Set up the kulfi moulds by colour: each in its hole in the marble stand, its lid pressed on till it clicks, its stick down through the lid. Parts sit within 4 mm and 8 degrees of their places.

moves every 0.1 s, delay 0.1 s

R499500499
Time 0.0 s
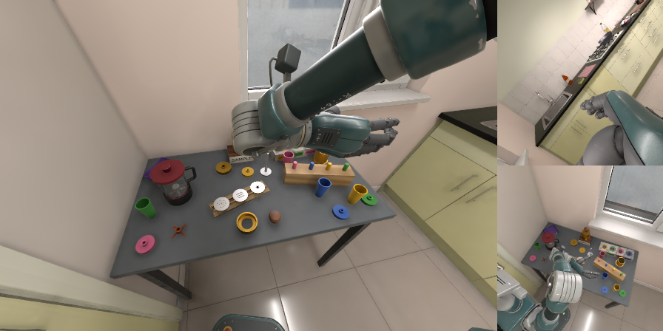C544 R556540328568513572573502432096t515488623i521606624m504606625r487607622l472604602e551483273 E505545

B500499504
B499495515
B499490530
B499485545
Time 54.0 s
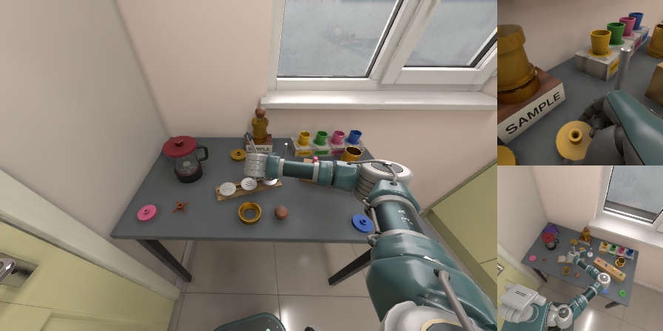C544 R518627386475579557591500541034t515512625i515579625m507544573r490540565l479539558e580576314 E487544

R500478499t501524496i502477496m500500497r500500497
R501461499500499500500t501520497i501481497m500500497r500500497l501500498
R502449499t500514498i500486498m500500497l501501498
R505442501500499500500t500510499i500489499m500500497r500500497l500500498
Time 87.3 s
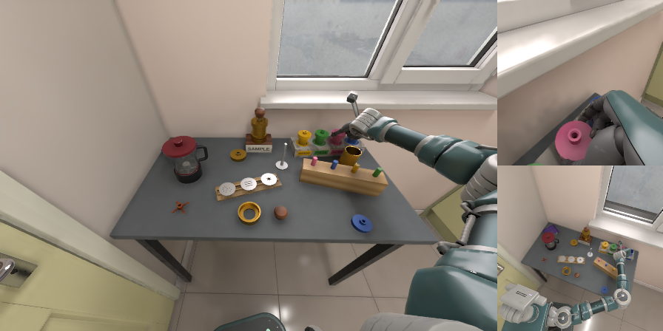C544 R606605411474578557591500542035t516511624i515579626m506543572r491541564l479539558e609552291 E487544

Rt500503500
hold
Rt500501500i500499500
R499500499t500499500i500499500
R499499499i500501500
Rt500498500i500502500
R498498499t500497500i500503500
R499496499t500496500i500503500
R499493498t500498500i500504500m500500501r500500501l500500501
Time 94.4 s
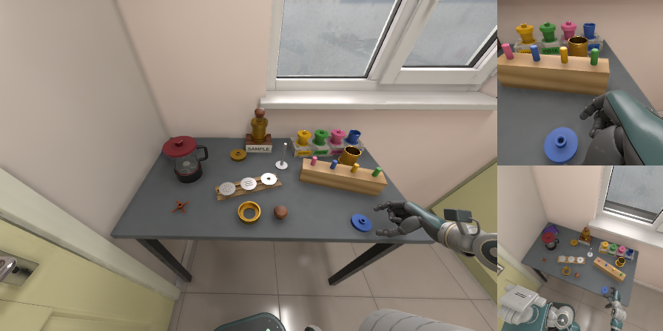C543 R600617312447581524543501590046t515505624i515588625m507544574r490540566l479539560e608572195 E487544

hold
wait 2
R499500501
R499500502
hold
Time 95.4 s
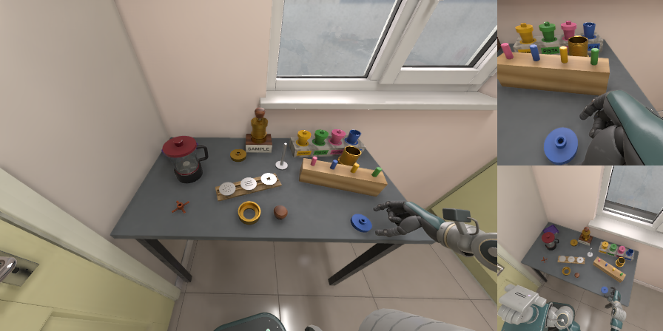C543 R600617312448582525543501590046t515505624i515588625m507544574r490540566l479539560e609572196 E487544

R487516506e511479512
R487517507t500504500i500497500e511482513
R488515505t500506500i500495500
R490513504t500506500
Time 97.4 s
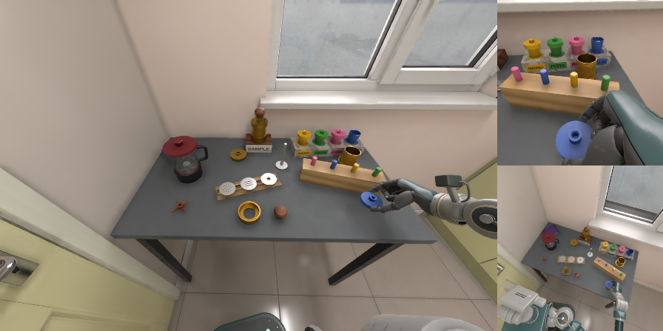C543 R599601330448582524544502590035t515512625i515581626m507544570r490541562l479540556e619560213 E487544

R514475552501509500500t501506499i501494499e513497548
R515480553500510500500t500507499m500500499r500500499l500501499e511496550
R515483555500511500500m500500498r500500498l500501498e507494552
R515489555500512499500t500504500i500495500e505495552
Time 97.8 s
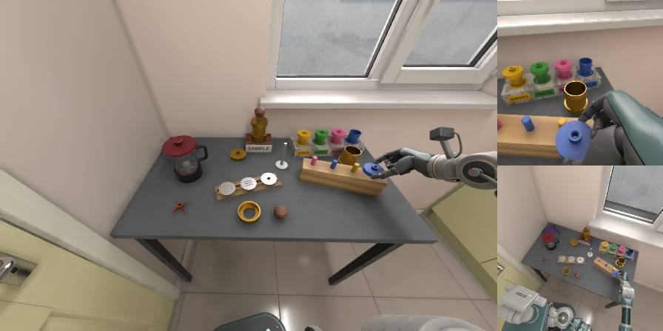C543 R605592349451582529553502585034t515513624i515580625m507544570r490541562l478540556e624557233 E487544

R516490556501513499500t500503500i500496500e500496552
R516494555501513499500i500497500m500500501l501500501
R517495556501513499500t500502500r500500501l501499501
R517499555500514499500i500498500m500500502r500500502l501499502
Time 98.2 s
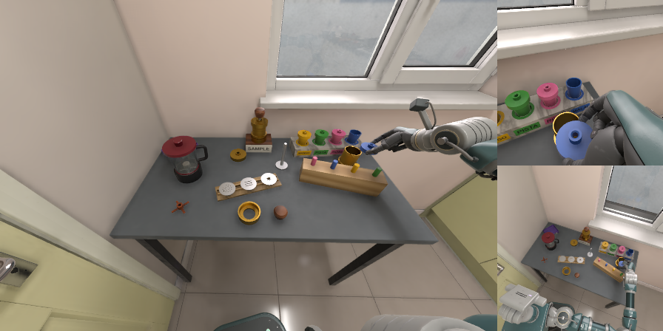C543 R612589372457582538567501575035t515512624i515580625m507544569r490541561l479540555e623556255 E487544

R516502555500515499500m500500502
R516505555501515500500t500504500i500496500l500500501
R516509554501516499500t501505500i501495500m499500500
R516514553500517499500t501506500i501494500m500500498r499500499l500501499
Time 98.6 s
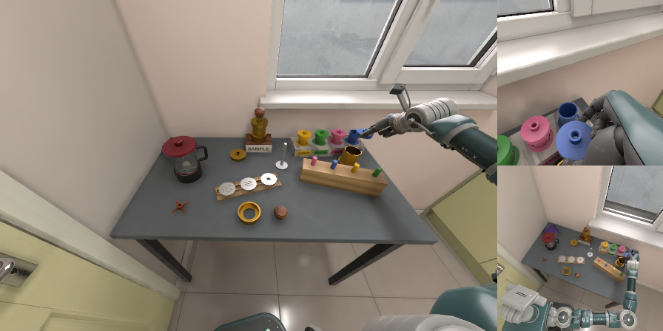C544 R619591395465582545580501560035t515512624i515580626m507544571r490541563l479539557e617555277 E487544

R513520544500516499500t501505500i501495500r499500498
R509523529501514499500t500504500i500496500
R506520514501510499500t500503500i500497500
Rm500500501r500500501l500499500
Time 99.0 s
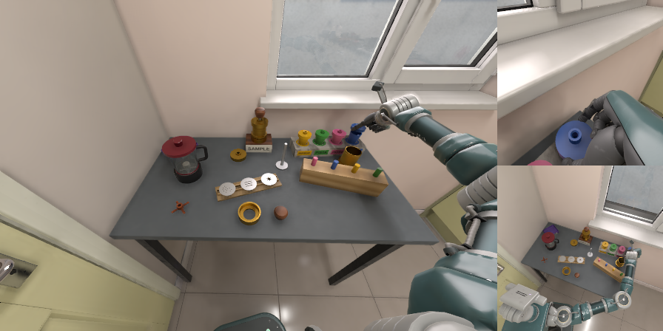C544 R624599411475582551590501543034t515512624i515580626m506544569r490541561l479540556e608556291 E487544

Rt500504500i500496500
Rt500505499i500495499r500501500
Rt500506499i500494499m500500499r500501499l501500499
Rm500500498
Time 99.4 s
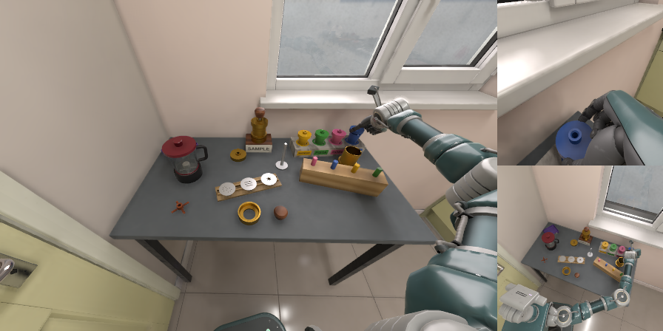C544 R625600412477582552591500541034t515513624i515580625m506544569r490541561l479540555e608557292 E487544

Rt500504500i501496500r500500499
R499499498t500503500i501497500m499500500
R499499497m500500501r500500501l500500501
Rt500502500i500498500m500500502
Rm500500502r500499502l500500502
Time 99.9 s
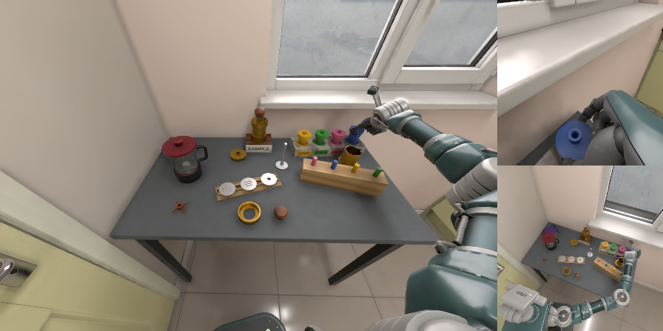C544 R625600412477582552591500541035t515512624i515580625m506544569r490541562l479540556e608557292 E487544

R499498498m500500502
Rt500505500i500496500
R499499498t500506500i500495500m500500499r500500499l501500499
R500503498i500494500m500500498r500501498
R500507498l500500498
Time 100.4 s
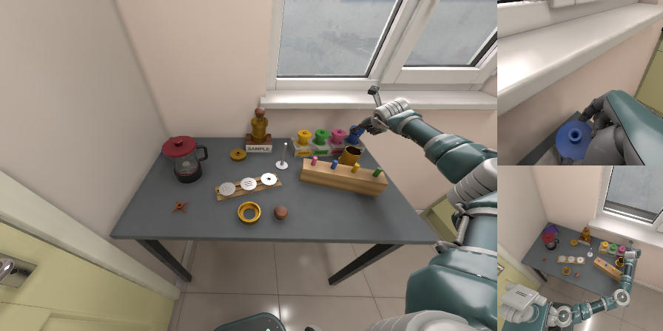C544 R625600412477582552591500541034t515513624i515581626m506544570r490540562l479540557e608557292 E487544

R499509498t501504500i501495500
R499509498t501503500i501496500e498501504
R499506498t500503500i500497500r500500501l501500501e498500504
Rt500502500m500500501e498500504
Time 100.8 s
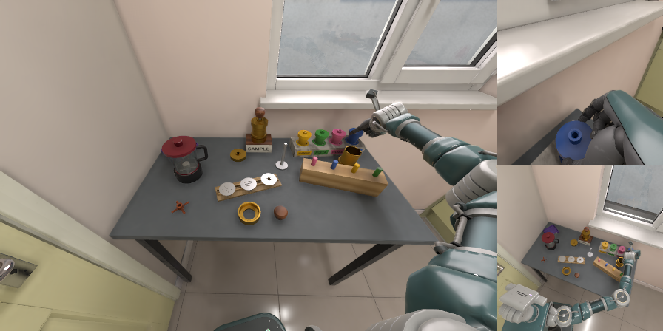C544 R625605411477582552591500541034t515512624i515580626m506544569r490541561l478540555e608557292 E487544

Ri500498500m500500502r500500502
Rl500500501
Rm500500502l500500501
Rt500501500i500499500m500500501
Rt500501500i499500500m500500499r500500499l500500499
R499499499t500499500i500501500
Rt500498500i500502500
R499498498t500497500i500503500
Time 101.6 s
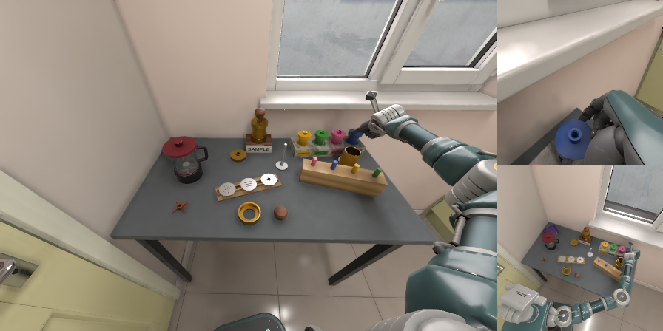C544 R625605412477582552591500541036t515511624i515581626m506544570r490541562l478540556e608558292 E487544

R498496498t500497500i500503500
R499492498t500498500i500503500m500500501r500500502l501500501
R499489498m500500503l500500502
R499489498
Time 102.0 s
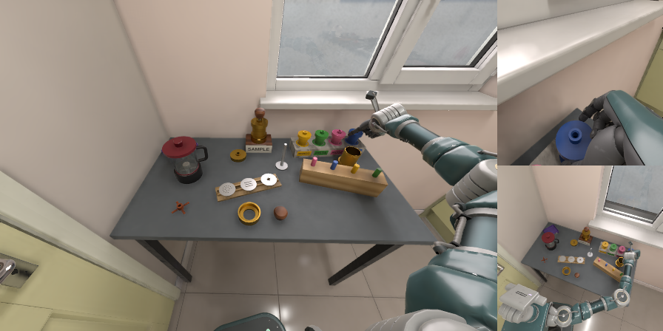C544 R625603411477582552591500541041t515508625i515585626m506544571r490541563l479539556e608557292 E487544

R498490499m500500503r500500502l500500502
R498492500t500506500i500496500r500499502l501500502
R498494500t500511500i500491500
Rt500511500i500490500
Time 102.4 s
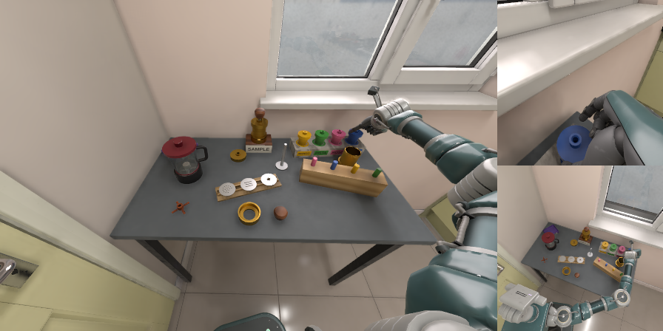C544 R625600412477582552591500541037t515511625i515583626m506543574r490540565l479539559e608556292 E487544

Rt500510500i500489500
Rt500509500i500494500
Rt500504500i500493500
R499500498t500503500
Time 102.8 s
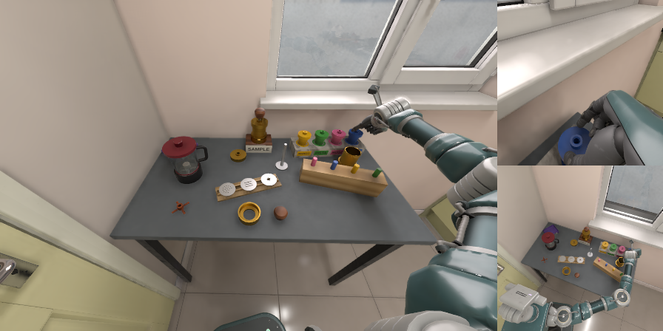C544 R625600412477582552591500541019t515523625i515572626m506543574r490540566l479539560e608556292 E487544

R499501498t500502499i500495499
R499502498t500511498i501488497m500500498r500500498l500500498
R499502498t500501499i500497499m500500501r500500501l500499500
R499505498t500506499i500494499m500500499r500500499l500500499
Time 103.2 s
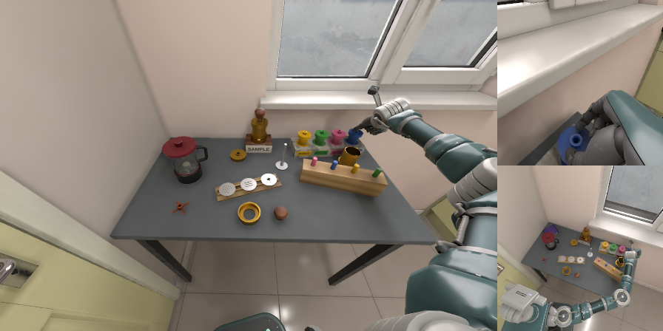C544 R625600412477582552591500541008t515530623i516562624m506543573r490540565l479539559e608557292 E487544

R499509499t500496501i499506501m500500501r500500501l500500501
R499512499
R498515499t499496501i499506501
R499519500t498495501i499506501
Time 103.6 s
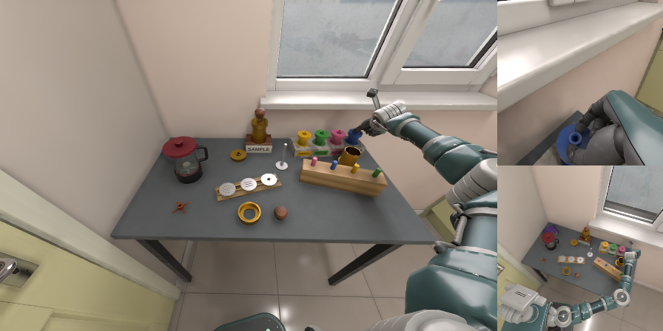C543 R625602412476581553591500541008t517530623i516563624m506543574r490540566l479539559e608558293 E487544

R499522500t497494502i498507502
R499523500t496493502i498508502
Ri497509503
Rt494492501i497510502
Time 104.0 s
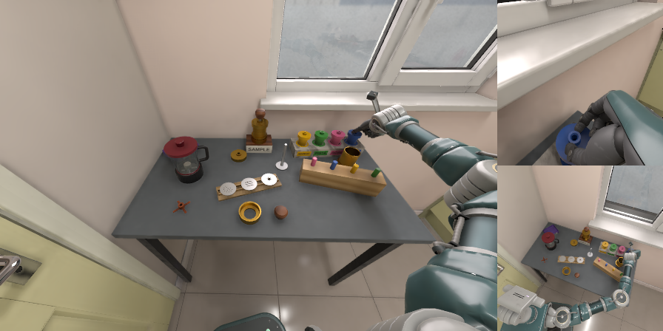C543 R626603413476580555591499541008t519530624i517563624m506543574r490540566l479539559e609558294 E487544

Rt493491501i496511502
R497519501t492484501i496518502
R497511501t491482501i495521502
R498504501496500499500t491480501i495523502
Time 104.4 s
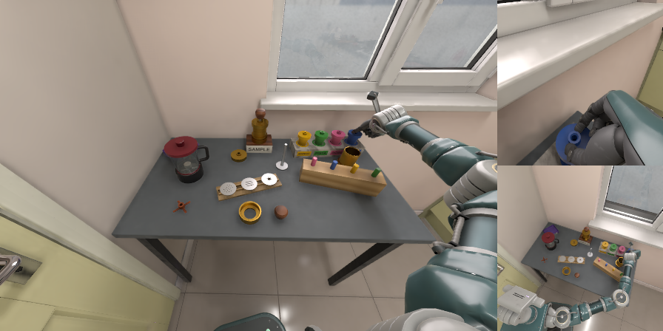C543 R626603413476581554591499541011t518527624i516564624m506543574r490540566l479539559e609558294 E487544

R498499501t490481500i495524501
R498496499t491485500i496520500
R498491498t502503500
R498488498t505510500i501495500
